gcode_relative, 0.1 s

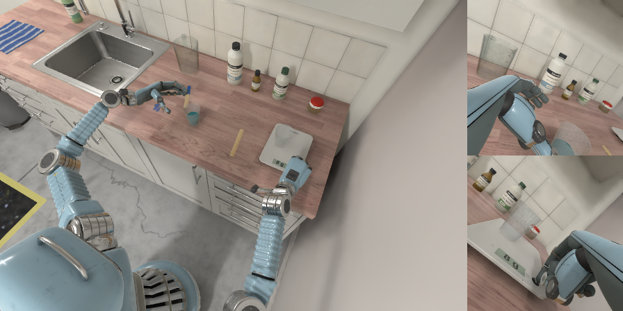R 762 240 35, 34 16 -92, 70 61 37, 0, tips 23 81 82, 19 90 128, 6 69 82, -10 63 72, -21 61 63. L 400 659 99, 64 -64 -42, -71 -71 0, 108, tips 16 -26 126, 25 -152 127, 7 -152 127, -11 -153 122, -27 -154 104. Camera 382 -69 806, 19 48 -85, 95 -32 3

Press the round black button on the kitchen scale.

G4 P0
